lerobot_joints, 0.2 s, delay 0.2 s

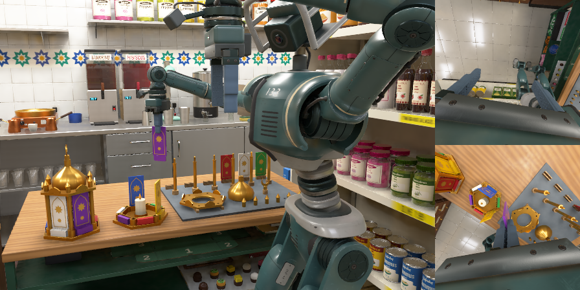R joints 76 80 -58 96 90 -109 44, 400 -478 315, 0 0 -100, -49 -87 0, 3. L joints 9 124 20 109 133 -102 28, 305 359 484, 0 0 -100, 0 -100 0, 110. Torso joints 439. Base. Camera 429 1016 538, -17 -97 -19, -99 17 -1
{"right_j1.pos": 76.2, "right_j2.pos": 80.2, "right_j3.pos": -58.0, "right_j4.pos": 95.6, "right_j5.pos": 89.6, "right_j6.pos": -108.6, "right_j7.pos": 44.0, "right_grip.pos": 3, "left_j1.pos": 8.7, "left_j2.pos": 124.3, "left_j3.pos": 19.9, "left_j4.pos": 109.4, "left_j5.pos": 132.8, "left_j6.pos": -102.2, "left_j7.pos": 27.8, "left_grip.pos": 100, "t1.pos": 439.2, "forward.pos": 0.0, "left.pos": 0.0, "turn_left.pos": 0.0}

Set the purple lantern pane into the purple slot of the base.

{"right_j1.pos": 78.2, "right_j2.pos": 66.4, "right_j3.pos": -63.0, "right_j4.pos": 91.7, "right_j5.pos": 85.7, "right_j6.pos": -106.2, "right_j7.pos": 64.3, "right_grip.pos": 0, "left_j1.pos": 8.7, "left_j2.pos": 124.2, "left_j3.pos": 19.9, "left_j4.pos": 109.4, "left_j5.pos": 132.8, "left_j6.pos": -102.3, "left_j7.pos": 27.8, "left_grip.pos": 100, "t1.pos": 439.1, "forward.pos": 0.0, "left.pos": 0.0, "turn_left.pos": 0.0}
